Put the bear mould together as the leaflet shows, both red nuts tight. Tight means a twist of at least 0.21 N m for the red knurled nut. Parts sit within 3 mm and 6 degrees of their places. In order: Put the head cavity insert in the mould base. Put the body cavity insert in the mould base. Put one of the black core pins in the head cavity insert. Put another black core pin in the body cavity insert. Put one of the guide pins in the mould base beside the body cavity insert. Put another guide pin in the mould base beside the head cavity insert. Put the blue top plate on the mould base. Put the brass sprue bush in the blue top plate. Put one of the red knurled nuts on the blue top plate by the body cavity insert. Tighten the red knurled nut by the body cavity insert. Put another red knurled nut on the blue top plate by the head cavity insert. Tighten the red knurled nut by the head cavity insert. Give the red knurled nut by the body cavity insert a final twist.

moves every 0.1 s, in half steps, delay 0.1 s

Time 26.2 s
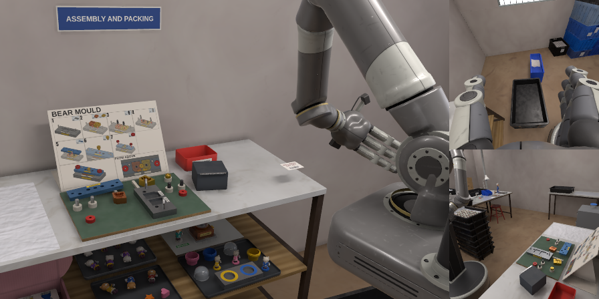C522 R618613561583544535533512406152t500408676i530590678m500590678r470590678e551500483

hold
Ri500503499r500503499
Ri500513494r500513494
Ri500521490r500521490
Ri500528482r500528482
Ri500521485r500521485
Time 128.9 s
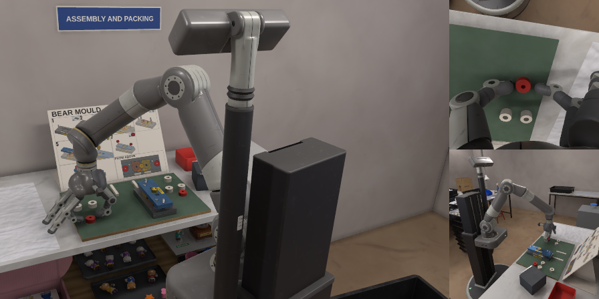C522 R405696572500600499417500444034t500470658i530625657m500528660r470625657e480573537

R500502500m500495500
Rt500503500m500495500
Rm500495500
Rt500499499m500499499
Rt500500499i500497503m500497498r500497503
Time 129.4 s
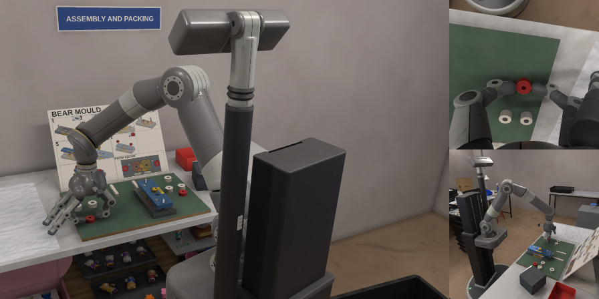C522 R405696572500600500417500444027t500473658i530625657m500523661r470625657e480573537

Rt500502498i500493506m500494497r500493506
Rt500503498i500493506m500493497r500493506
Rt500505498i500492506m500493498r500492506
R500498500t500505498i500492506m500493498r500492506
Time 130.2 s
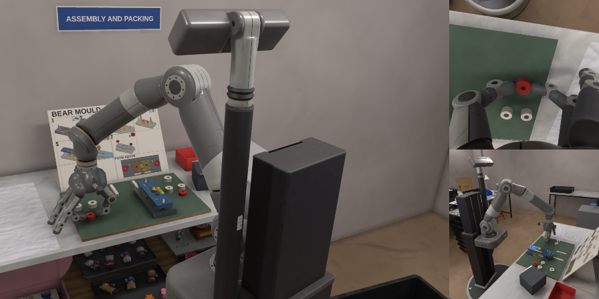C522 R405692572500600500417500444025t500473657i530608669m500522660r470608669e482572536

R515452524500490500500i500492505r500492505
R527448538500482500500i500492505r500492505
R541452558500474500500
R552458572500468500500
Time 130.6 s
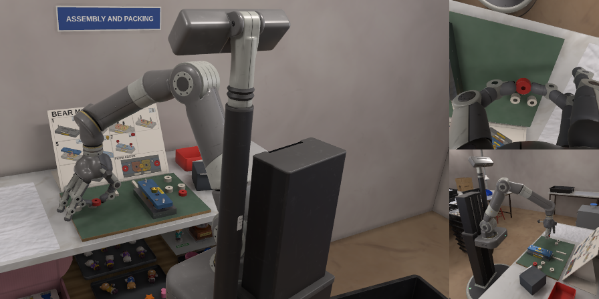C522 R411681581500600500425500433025t500473657i530599675m500522660r470599675e488569535

R560466584498464500500
R565476589500462500500
R566488592500462500500
R564494591500464498500
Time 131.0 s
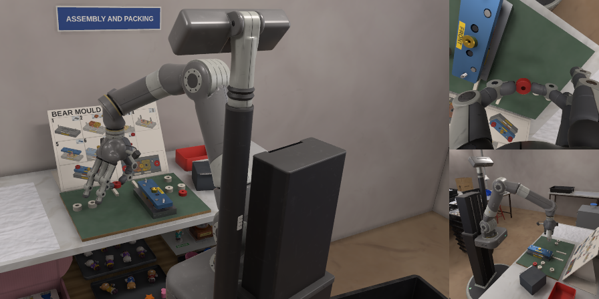C522 R425675600499600499447499415025t500473657i530598675m500522660r470598676e494569541

R559502586500466498500
R556506575500470500500
R548510563502476500500
R538512551502482500500
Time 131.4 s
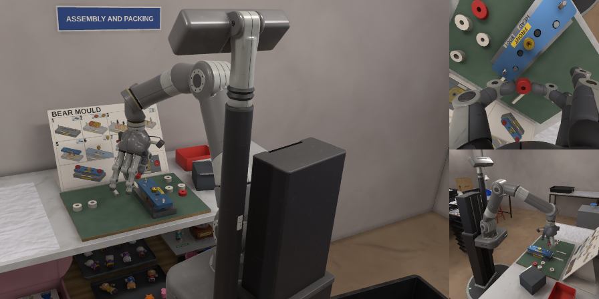C522 R437676617500600499468499405025t500473657i530598676m500522660r470598676e498571548

R525514538500490500500
R517512526500494498500
R510508512
R502500502502500500500
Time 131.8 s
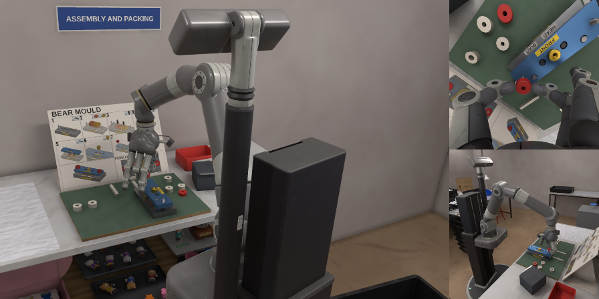C522 R442679623500600499474499403025t500473657i530598676m500522660r470598676e498573552

hold
hold
R500504498506502501500
R500506498510502502500
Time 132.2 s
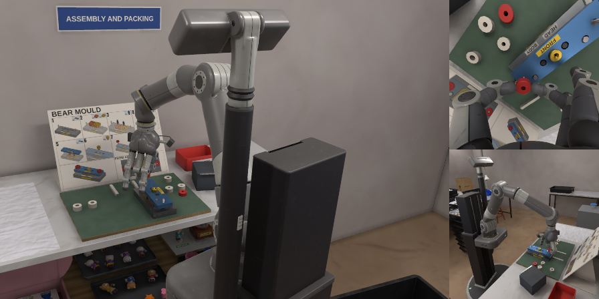C522 R441679623499600501473501404025t500473657i530598676m500522660r470598676e499573551

R500506498
R500508500
R500510500
R500508500
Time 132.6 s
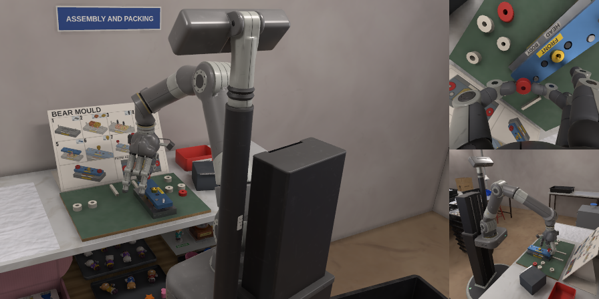C522 R441681623499600504473503404025t500473657i530598676m500522660r470598676e499572550

R500510500
R500514500
hold
hold
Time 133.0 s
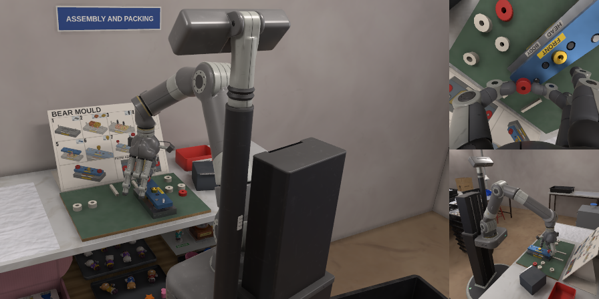C522 R441683623499600504473503404025t500473657i530598676m500522659r470598676e499573551

R500500500
hold
R500500500500508500500i500501499m500491496r500500499
R498500500496544499500t500506498
R498500502492584500500i500500499
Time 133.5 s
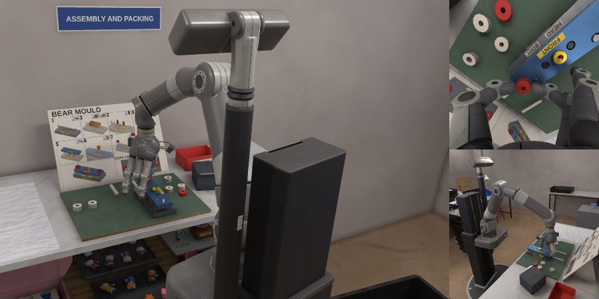C522 R441683623499600503466503406025t500473657i530598675m500521659r470597675e498573551

R498500502494604501500i500498500r500497501
R498500500498606500500i500497501
R498500500500606500500i500497501
R498500502500604500500e477498485
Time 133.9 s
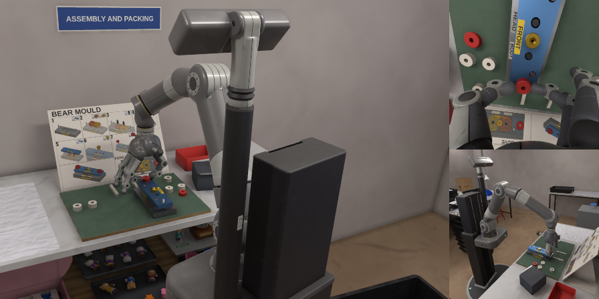C522 R441683623500600500410500457025t500474657i530596675m500521659r470595676e493574550

R500500502500604500500
R500500500500606500500
R500500500500606500500
R500500500500606500500
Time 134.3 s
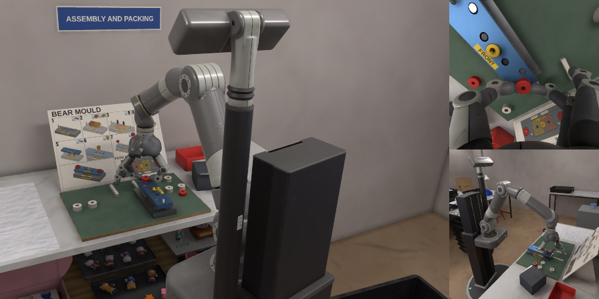C522 R441683623500600500407500536025t500474657i530595676m500522659r470595676e489574547

R500500500500606500500
R500502500500604500500
R500502500500604500500
R500500500500606500500
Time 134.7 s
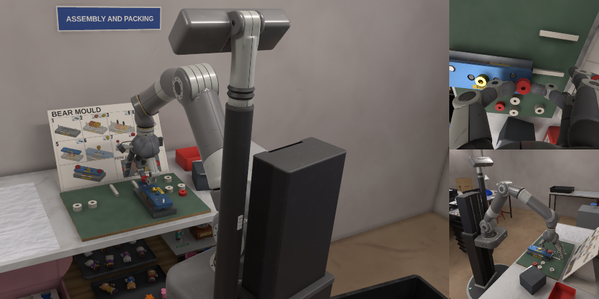C522 R441683624500600500461500592025t500474657i530595676m500522659r470595676e484574544

R500500500500606500500
R500500498500606500500
R500500498500606500500
R500500498500604500500
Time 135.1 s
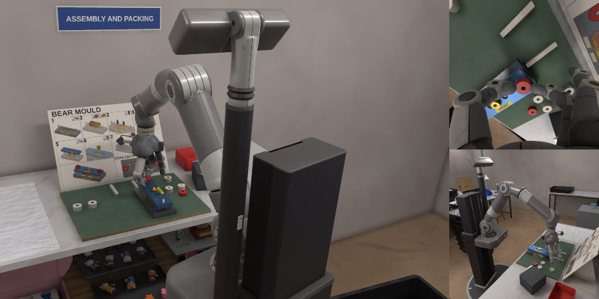C522 R441683624500600500541501591025t500474657i530595676m500522660r470595676e480575542

R500500498500604498500
R500502498500600498500t500504499m500492497
R500502500502570500500t500501500m500497499
R500500500502530500500t500499500m500501500
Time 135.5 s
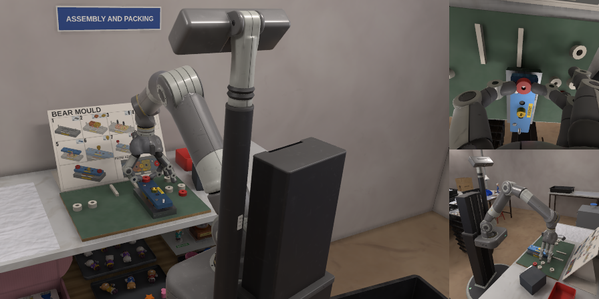C522 R442683623500600500592500538025t500474657i530595676m500522660r470595676e475576539

R500500500500470500500t500498500m500502500
R500502500500418500500t500496500m500503500
R500500502500396500500t500496500m500503500
R498498500500394500500t500497500i500502499m500503500r500502499
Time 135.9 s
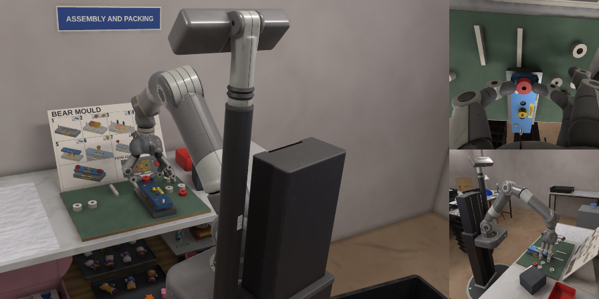C522 R442684623500600500575500566030t500471658i530595676m500525660r470595676e479575541

R498500500500394500500t500499500i500514493r500515492
R500500500500394500500i500520489r500517491
R500498502500394500500m500501500r500517490
R500498500500396500500i500516489r500515489
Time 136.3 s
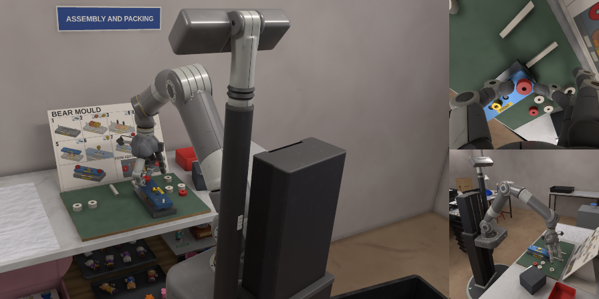C522 R441683623500600500503500600034t500470657i530609669m500527660r470608669e484574544

R500500500500396500500i500512491r500513490
R500502500500394500500i500509493r500510492
R500500500500394500500i500505496r500506495
R500500498500396500500
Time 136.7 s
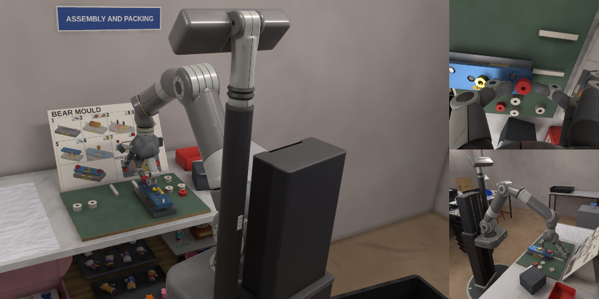C522 R441684623500600500429500571035t500470657i530623658m500528660r470622659e488574546

R500500498500396500500r500502499
R500500500500396500500i500501499
R500500500500394500500
R500500500500394500500
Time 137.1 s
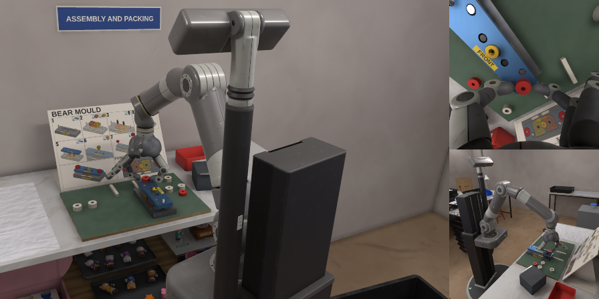C522 R441683623500600500400500498035t500470657i530624658m500528660r470625656e492573549

R500500498500396500500
R500500498500396500500
R500500500500398500500i500502498e510502508
R502500500500404500500t500503500m500497500
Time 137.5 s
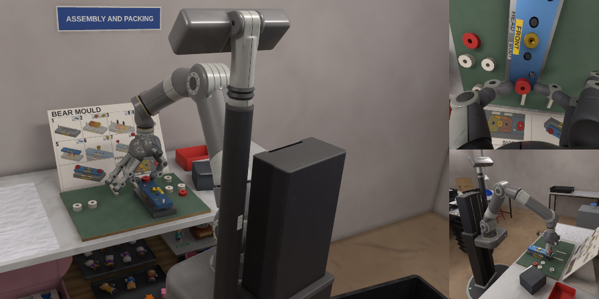C522 R441683623500600500433500426035t500470657i530623658m500528660r470625657e496574551

R500500500500430500500t500505500m500495500
R502500500500460500500i500502498
R500500500500484500500t500504500i500502498m500495500
Rt500498500m500495500
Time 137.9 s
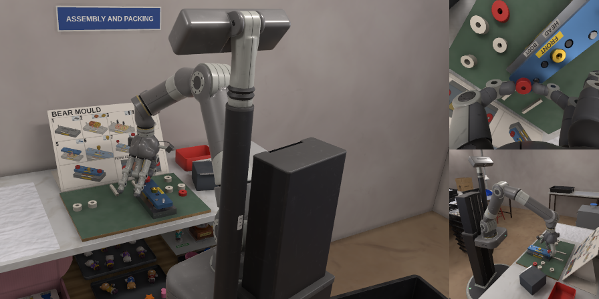C522 R441683623500600500473500404028t500473658i530623659m500524660r470625657e498574552

Rt500500499i500502498m500497499
Rt500502498i500499501m500494497r500496503
R500500500500504500500t500506497i500495504m500492495r500492506
R498500500500538500500i500492507r500493506
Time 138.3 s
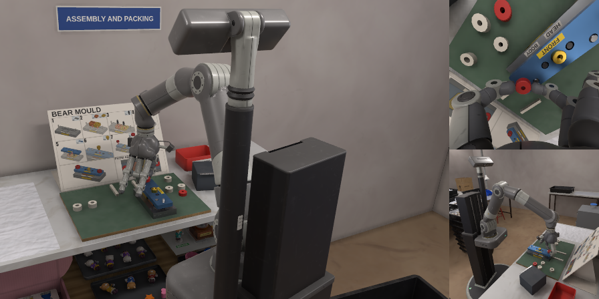C522 R441683623500600500472500404026t500472657i530621660m500522660r470623659e497574552

R498500500500578500500t500507498i500491507m500491496r500492506
R498500500500600500500i500492506r500492506
R500498502500606500500i500492505r500492506
R500498502500604500500r500492505
